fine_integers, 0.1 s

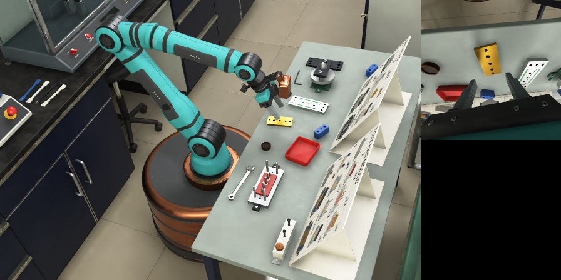R 366 115 65, 43 19 -88, -42 91 -1, 63. Camera 1250 -1071 1370, -53 49 -69, 75 64 -13
36615,11487,6491,-5746,25990,1348,6347

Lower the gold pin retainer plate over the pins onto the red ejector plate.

36454,11814,5939,-5926,25944,1485,6347
